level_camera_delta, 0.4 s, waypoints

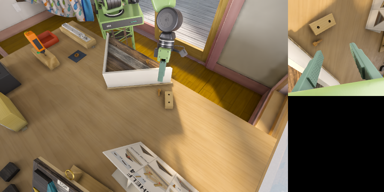R 53 558 479, -13 87 -47, -19 -49 -85, 63. Base. Camera 703, -4 83 56, 100 5 0

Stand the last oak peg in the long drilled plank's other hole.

R496567506542501529500 B500500500
